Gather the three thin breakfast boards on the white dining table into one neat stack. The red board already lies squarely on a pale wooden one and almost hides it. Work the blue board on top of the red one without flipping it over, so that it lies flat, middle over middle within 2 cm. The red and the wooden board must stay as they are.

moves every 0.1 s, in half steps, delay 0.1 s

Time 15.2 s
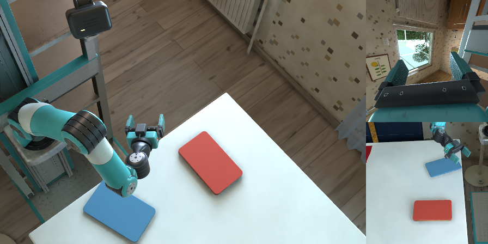C563 R496842423510529595403523503094e457772375

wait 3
R500502500e505496497
Re509494494
Re511492493
Re511492493
Re513490493
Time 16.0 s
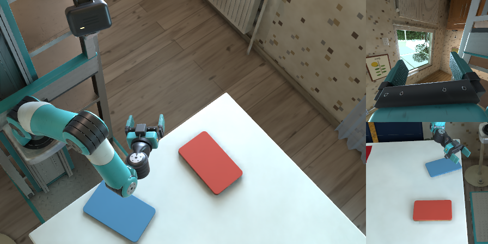C563 R496843423510529595403523503094e459771374

Re514490490
Re516490490
Re516490490
Re516490490
Re516490490
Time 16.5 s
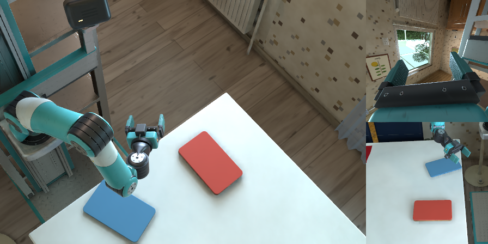C563 R496843423510529595403523503094e463768371

Re518490489
Re518490489
Re518490489
Re516492490
Re514494490
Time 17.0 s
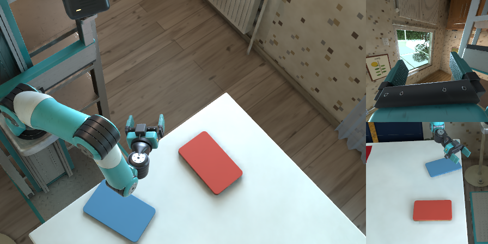C563 R496843423510529595403523503094e468766369

Re515494492
Re513494493
Re513494493
Re513494493
Re513494493
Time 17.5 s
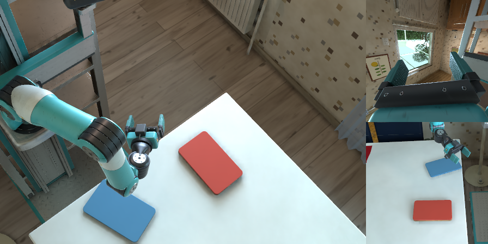C563 R496843423510529595403523503094e471764366

R500500500e511496493
Re507496496
Re505496497
R500498500
Re502496500
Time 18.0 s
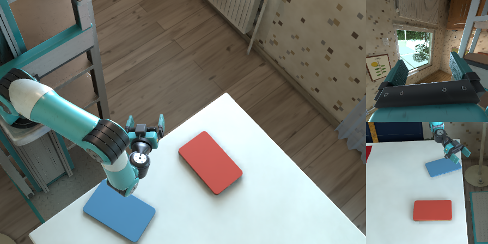C563 R496843423510529595403523503094e473763365

R500498500
hold
hold
hold
R499502496497500495500
R498508490493498487500
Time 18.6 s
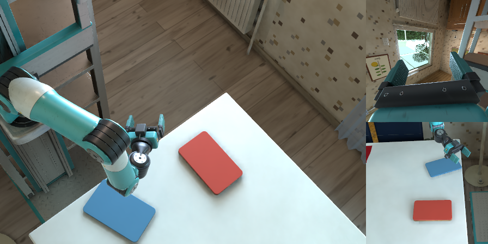C563 R496843422510530595403524503094e473763365

R495518481484496475500
R493526473477496465500
R491534465469494452500
R489540457461490444500
R488542453457486443500
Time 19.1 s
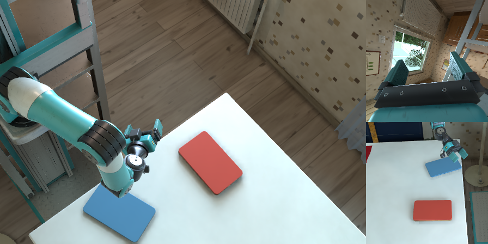C563 R494849416518544588415552491094e469759362

R488544451454482441500
R489546449451478442500
R490544451448476447500
R488544451446474450500
R488544451445472454500
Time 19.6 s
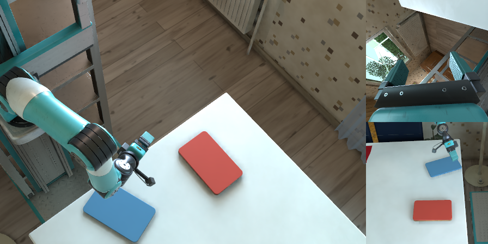C563 R491863401534567566461574445094e465757358

R487544450444470456500
R487542450443468461500
R487542448440464466500
R487542450439464470500
R487542450440464474500
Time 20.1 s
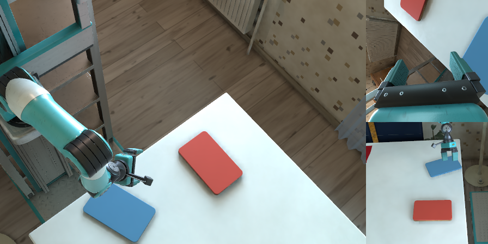C563 R488873388544581540503543410094e464760354

R485542450439462478500
R487540450436460483500
R487540450435460487500
R485540448434458492500
R485540448435458496500
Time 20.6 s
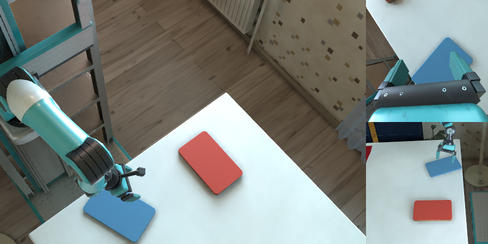C563 R484885374550587507541484410094e465769352

R485538450436460499500
R486536454439464503500
R490532459446468505500
R492526467456476505500
R494518477470484503500
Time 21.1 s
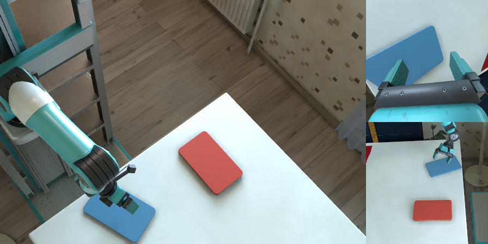C563 R480895361551582476568444452094e468780353

R497510486482490502500
R499504494492496502500
hold
R500500500500500500500
hold
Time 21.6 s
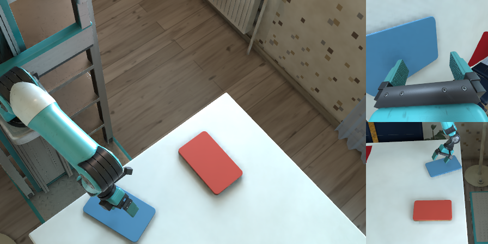C563 R480896359552581471570441461094e469782354

hold
R499508502
R499514502
R499522502
R499526502
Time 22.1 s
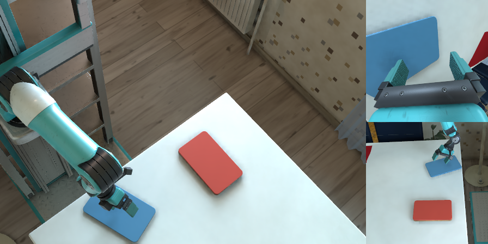C563 R480899360552581471570441460094e469785354

R498524500
R498518500
R498512500
R500506500
hold
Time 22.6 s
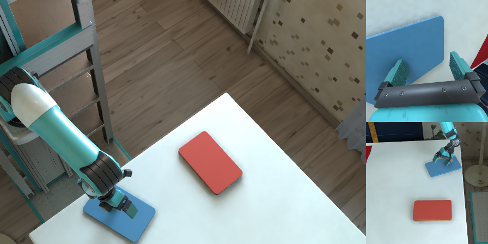C563 R479903360552581471570441460093e469789353

hold
R500504502
R503504503
R509506518
R517508535
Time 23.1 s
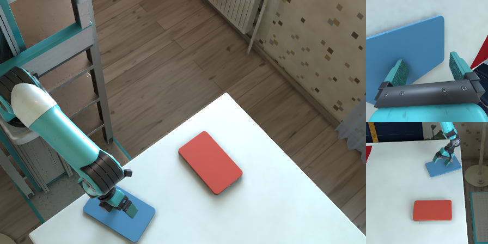C563 R480903361551581471571441460093e471789356

R528508555
R536508571
R540508579
R540506579
R540506579
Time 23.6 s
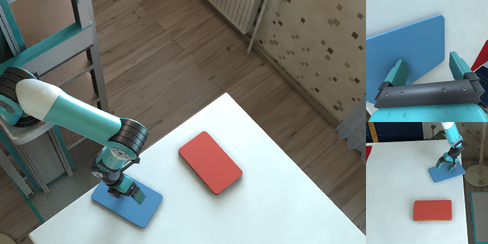C563 R487903377551582472571442461092e489790393

R542506576
R543506580
R539506575
R535506566
R527506549
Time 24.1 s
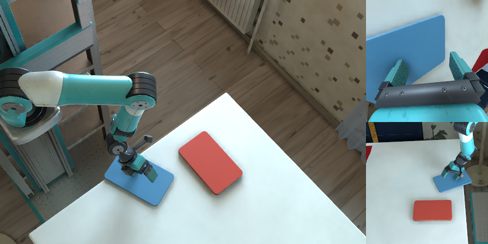C563 R498903398550582472571442460093e491790425

R518504531
R510500514
R501492506
R493484506
R475482515
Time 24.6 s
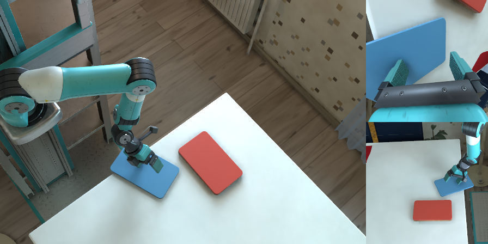C563 R500902403551581472571442460094e489788431

R457488525
R436494534
R429498538500498500500
R428500541
R433500537
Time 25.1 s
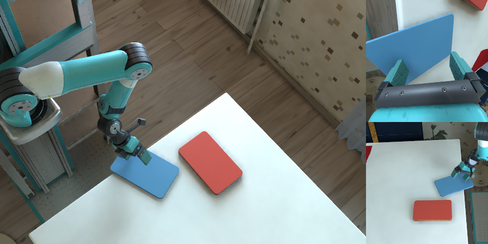C563 R483900412552581472571442461094e481795454

R451500527501500498500
R467500516
R484500508
R495500503
hold
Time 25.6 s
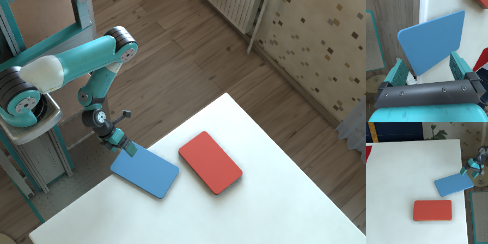C563 R475899416552581473570441461094e472801466

hold
R502508500
R501518498500500498500
R500530494497500497500
R502540493497500497500
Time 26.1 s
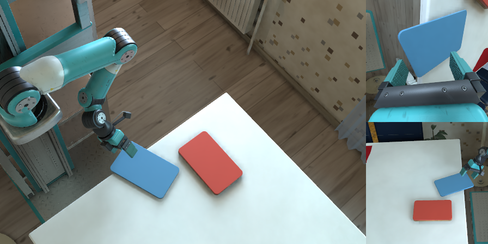C563 R476905415554580472569439461094e471805466

R506542492497500497500
R510540491497500495500
R514540490
R514536490499500496460
R511526493500500498460
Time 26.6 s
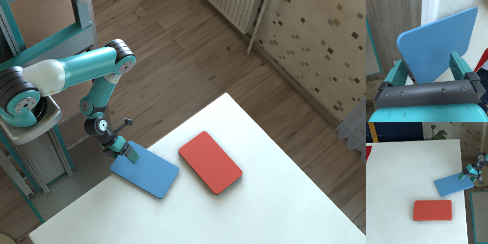C563 R479914413556577470567436462084e471815462

R507516496500498498460
R504510499500500498460
R498508500500500502490
R498508500503500505490
R498508500505500505490
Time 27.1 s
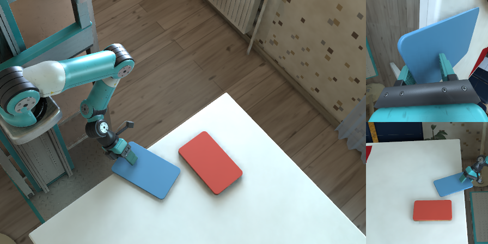C563 R480916413559575469565433464051e469818462

R498508500505500505490
hold
hold
R498500500
R498492500
R496478501
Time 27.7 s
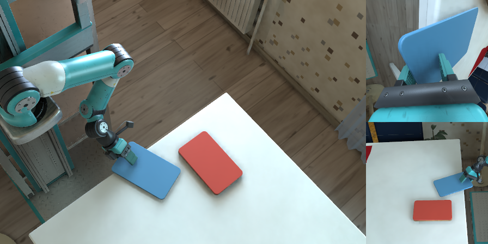C563 R480915413560574469565433464049e469818462

R496466501504500507490
R500458498503500505490
R503454495503500503490
R506450492503500503490
R510446491502500501466
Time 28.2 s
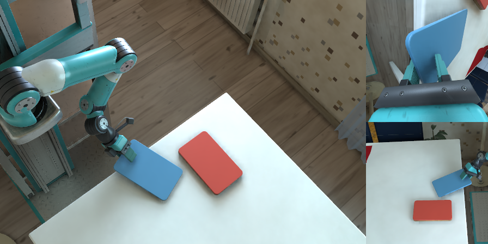C563 R481903412559575470566434464031e473808462

R516448488
R515452486500502502500
R518454483500502500500
R520454483
R524456482502500500500
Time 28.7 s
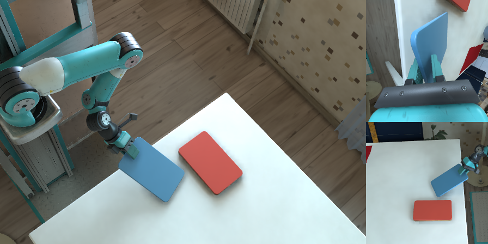C563 R486889408561573468564431465018e479795457

R527456483500500500500
R525456484500500500500
R525454484500500500500
R517446487
R508442492
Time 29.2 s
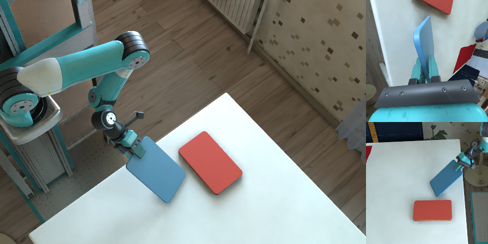C563 R493878404564570467561428467009e484780448

R503450497502500501500
R502460500
R500478500
hold
hold
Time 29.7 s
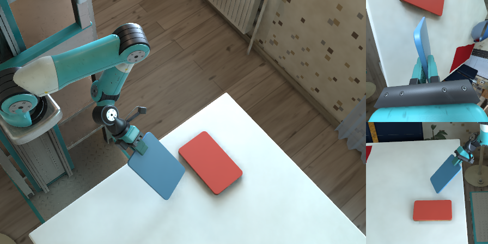C563 R493868403562571468562430465009e483769445

R502498501498500499500
hold
hold
R514502505499504496500
R530504511497506497500
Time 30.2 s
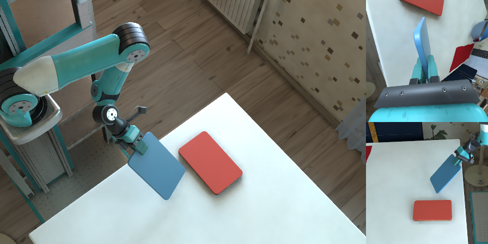C563 R494868404563571467562429466009e483769446

R553508522495510495500
R573510529494514491500
R588512538493516489500
R590512537494516491500
R590512539494516491500
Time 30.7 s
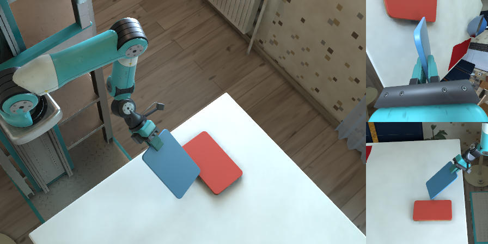C563 R514872412561565454552424462009e481768449

R590512539493516489500
R592514539493518489500
R590514537493518489500
R590512537493516489500
R581510535493514489500
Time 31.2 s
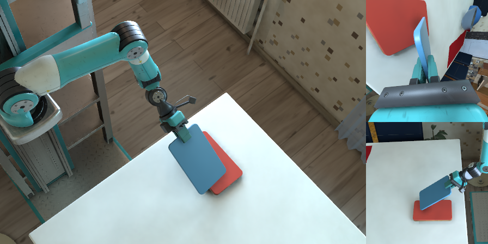C563 R537875421557557441540418459009e481781453

R560508526494510493500
R537506517497506495500
R516500506
R504500501
hold
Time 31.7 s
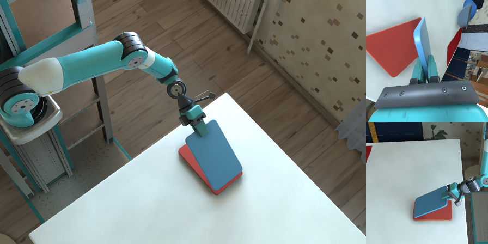C563 R548877426555553436534416459009e481791454

hold
R500506500498500499500
R500514500
R498516499
R498516499500500500540
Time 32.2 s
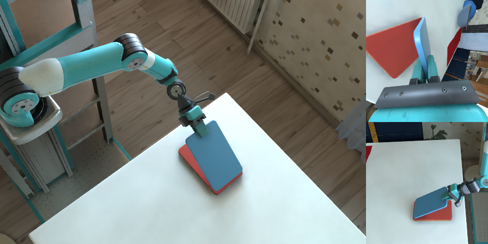C563 R548880426555553436534415459010e481794454

R500510498500500500540
R500504498500500500539
R500500500
hold
hold
R498500500
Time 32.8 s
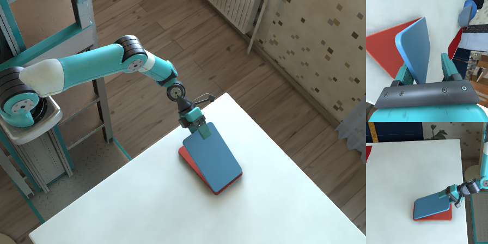C563 R548881426555553436534415459060e481795454

R497512503
R495526505502500501500
R495544505503500503500
R495558505505500505500
R497560505505498505500
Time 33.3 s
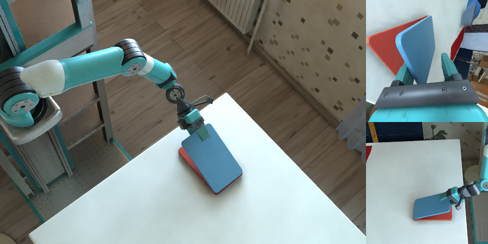C563 R547890427554556437536417457060e479803454

R499550502505498503500
R497540503505500503500
R494526508505500503500
R489516515505500503500
R484510518505500505500
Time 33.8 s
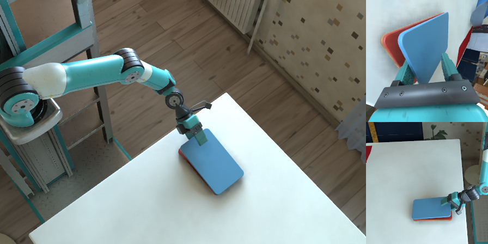C563 R546900429553560440538420454060e478811453

R484508518505500505500
R486508518
R489512513502500501500
R494514508
R495514505
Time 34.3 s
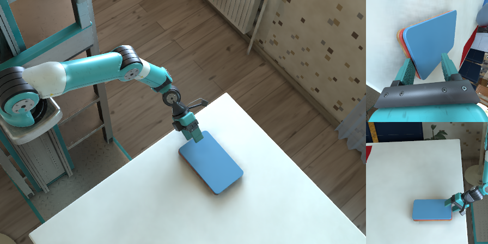C563 R542903432551563441540422451060e477811455

R494514508
R496508507
R497504505
R497502503
hold
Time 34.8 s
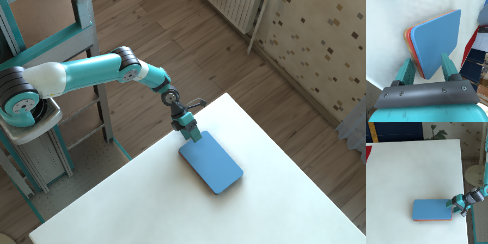C563 R541905434551563441540422451060e475813456

hold
hold
R497498505
R494494508
R486484510500500502500
R482472509503500503534
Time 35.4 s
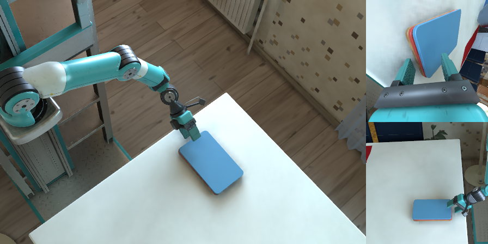C563 R539903435551563442540423451060e475810458

R480454503508500506500
R482438492510500508500
R486428479511500510500
R490428469511500512500
R493444473511502510500
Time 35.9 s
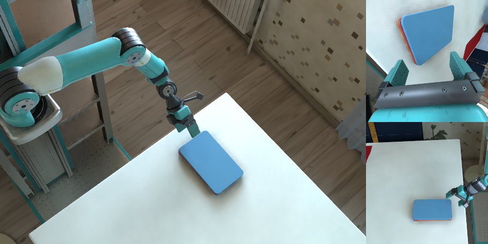C563 R535887432546572448546430445094e480785455

R496464483
R500484492503500503500
hold
hold
R500500500
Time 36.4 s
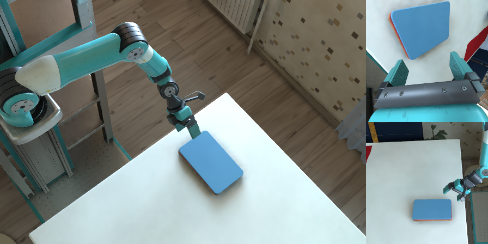C563 R535883430544575450548433443094e481778453

hold
hold
hold
hold
hold
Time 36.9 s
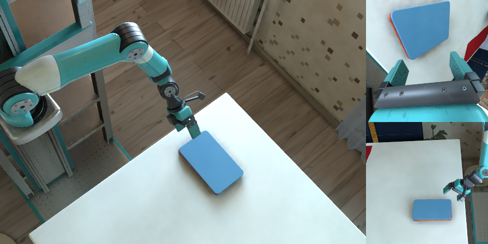C563 R535883430544575450548433443094e481778452

hold
